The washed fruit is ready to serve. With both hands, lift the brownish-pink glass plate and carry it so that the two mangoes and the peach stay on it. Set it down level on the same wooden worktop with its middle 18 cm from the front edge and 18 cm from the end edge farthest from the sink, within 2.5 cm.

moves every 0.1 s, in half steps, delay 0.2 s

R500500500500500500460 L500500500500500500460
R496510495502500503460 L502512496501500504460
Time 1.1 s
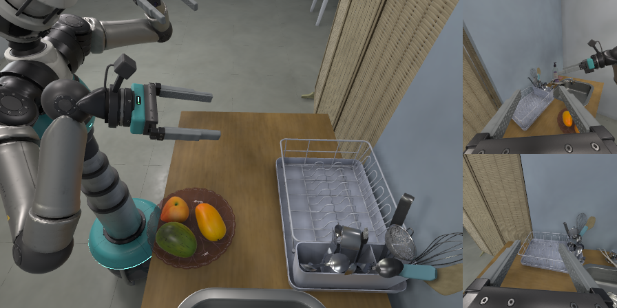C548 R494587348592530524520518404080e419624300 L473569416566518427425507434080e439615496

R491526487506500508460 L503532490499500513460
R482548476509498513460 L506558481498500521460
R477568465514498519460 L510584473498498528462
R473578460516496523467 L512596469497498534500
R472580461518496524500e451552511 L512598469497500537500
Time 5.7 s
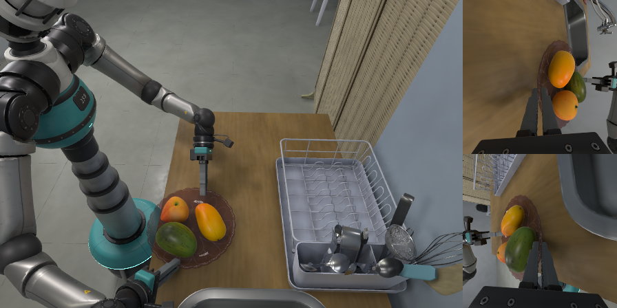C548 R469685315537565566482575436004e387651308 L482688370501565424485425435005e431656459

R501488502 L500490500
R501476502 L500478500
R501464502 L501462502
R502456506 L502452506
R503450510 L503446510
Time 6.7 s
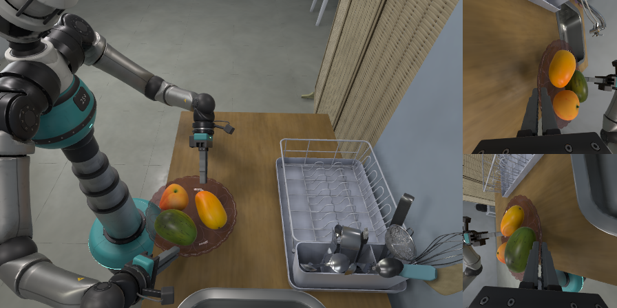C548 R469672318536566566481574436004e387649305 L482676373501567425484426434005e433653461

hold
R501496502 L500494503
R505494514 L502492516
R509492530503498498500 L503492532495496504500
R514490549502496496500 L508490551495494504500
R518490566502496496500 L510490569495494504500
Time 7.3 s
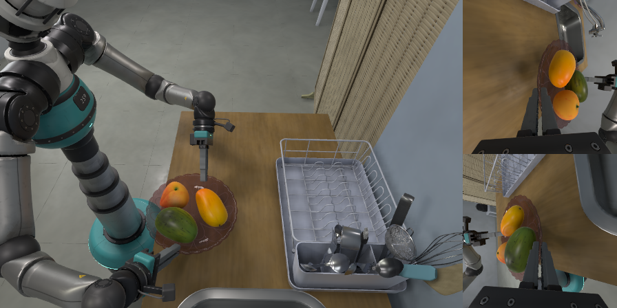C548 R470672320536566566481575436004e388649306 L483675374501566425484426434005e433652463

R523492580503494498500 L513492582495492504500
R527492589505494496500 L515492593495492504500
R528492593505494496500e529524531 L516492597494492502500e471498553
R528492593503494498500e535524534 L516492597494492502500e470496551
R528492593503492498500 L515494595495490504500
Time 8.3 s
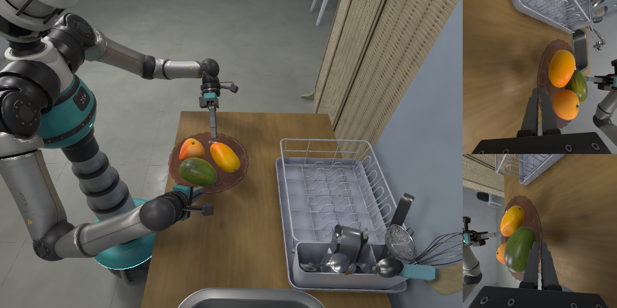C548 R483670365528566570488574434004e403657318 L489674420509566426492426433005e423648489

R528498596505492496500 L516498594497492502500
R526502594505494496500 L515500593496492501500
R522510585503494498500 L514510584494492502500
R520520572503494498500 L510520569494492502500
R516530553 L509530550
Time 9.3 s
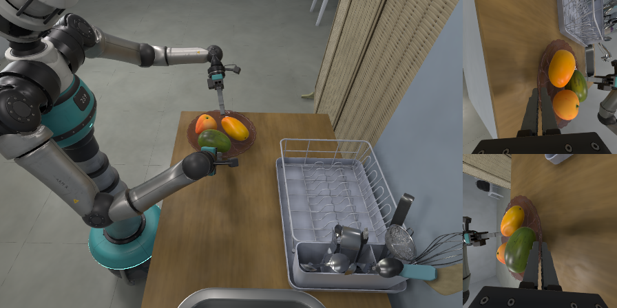C548 R494681403522566572495574433004e418661341 L495684460516566427498426433005e418642498

R497512502 L500510497
R497508502 L499506498
R497502502 L499502498
hold
hold
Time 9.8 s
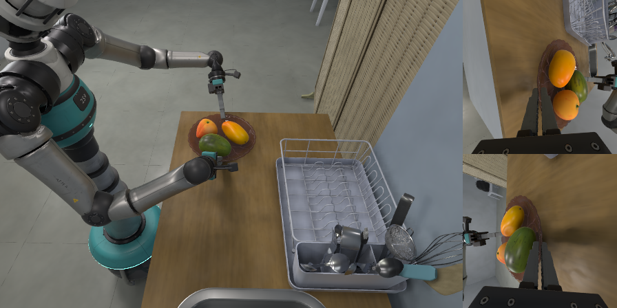C548 R494685404523565572495575434004e417662341 L495688460516566427497426432005e419643497

R497502502503498500514 L500506497495496504513
hold
hold
R498504501
R498498497 L496496505498500501500
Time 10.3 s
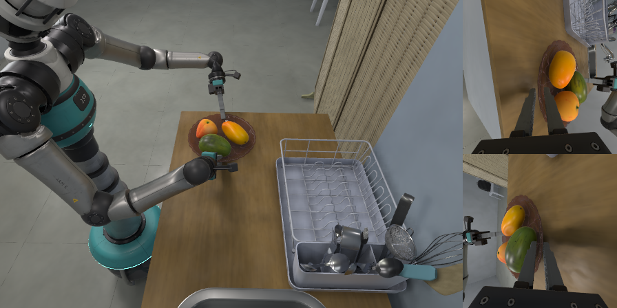C548 R494685404523565573496575435018e417662342 L496689460517565426499425434018e419643496

R496490488 L495488514
R494482477 L494480522
R490476473 L493474527
R489472468 L493472535
R490470465 L494470536
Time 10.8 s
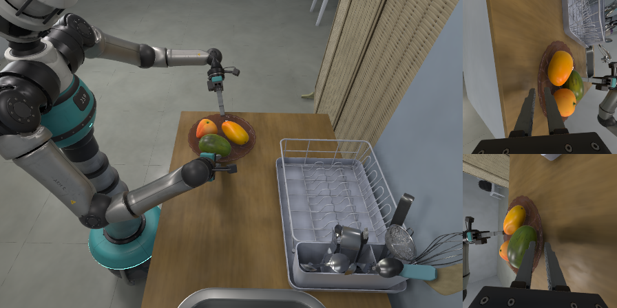C548 R493682401522564573496576435018e417662340 L494686463517565426500425434018e418642498

R490476473 L494476526e497492507
L497488512
hold
R500500500
R500500500
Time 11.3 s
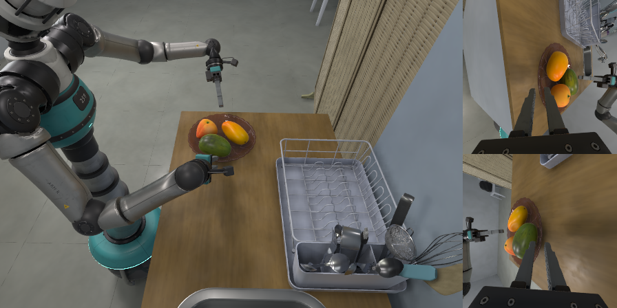C548 R491677394522564573495576435018e415660334 L493680469517565426500425434018e417640501

R498490494500500500540 L499490506500500500540
R494474485500500500540 L496474515500500500540
R488450479500500500540 L488450521500500500540
R481430477500500500540 L479430522500500500540
R476416480500500500537e510486480 L475420523500500500538
R473414487e517484485 L473416517
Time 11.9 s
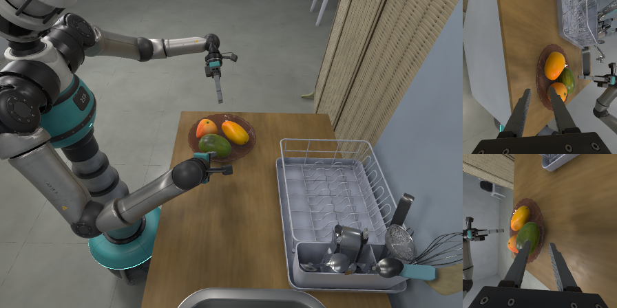C548 R489669391522564573495576435047e416658330 L491672473517565426500425434046e414636505

R477428492e518484487 L477428509
R484450495e514486492 L484450505
R492474499 L491472501
R497488500 L496490501
hold
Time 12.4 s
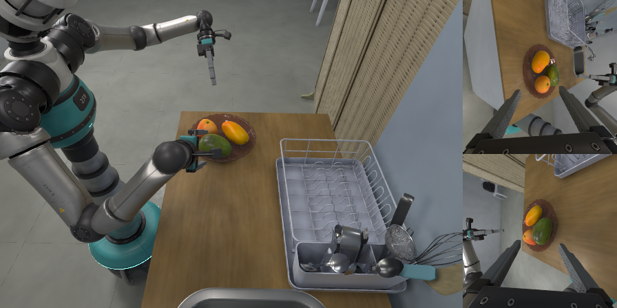C548 R483650388522564573496576435079e420654328 L486654476517565426500425434080e410629510

hold
hold
hold
hold
hold
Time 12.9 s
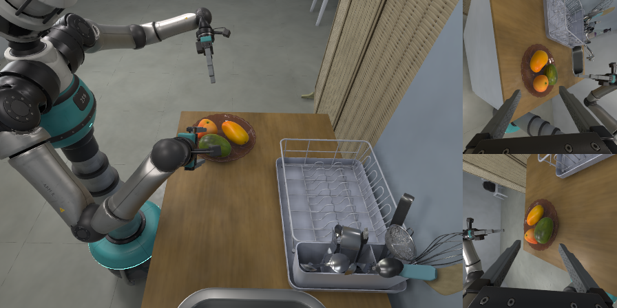C548 R483650388522564573496576435079e420654327 L485653476517565426500425434080e410629511

hold
hold
hold
hold
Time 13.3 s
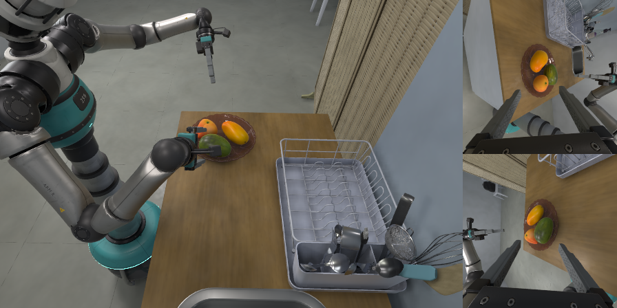C548 R483650388522564573496576435079e420654327 L485654476517565426500425434080e410629510

hold
hold
hold
hold
hold
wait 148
done
